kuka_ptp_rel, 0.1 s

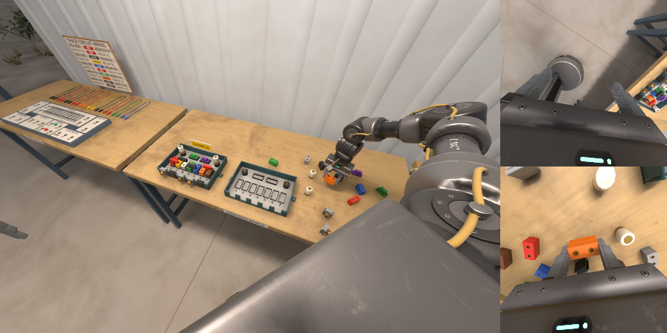R joints 75 74 -112 82 -54 1 -13, 386 -625 83, 1 0 -100, 93 37 1, 49. L joints 132 52 -127 124 -74 19 -147, 429 370 373, 0 0 -100, 84 -54 0, 110. Torso joints 913. Base. Head -28 49. Camera 118 -38 757, 58 -31 -75, -48 -88 0

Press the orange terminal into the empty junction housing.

R: PTP_REL {A1 -0.31, A2 -0.65, A3 1.08, A4 1.97, A5 -0.78, A6 -1.36, A7 6.31}
R: GRIP(39.6)
L: PTP_REL {A1 0.02, A2 -0.02, A3 0.02, A4 0.08, A5 0.00, A6 -0.01, A7 0.10}
